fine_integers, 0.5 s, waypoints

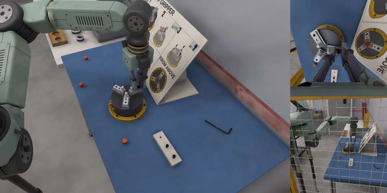R 646 109 104, 0 0 -100, 100 9 0, 15. Camera 419 -334 601, 33 57 -75, 88 -47 4
64644,10938,10385,21147,23221,9,1500

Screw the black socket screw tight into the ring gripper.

65170,10707,10306,28597,13017,-14,705
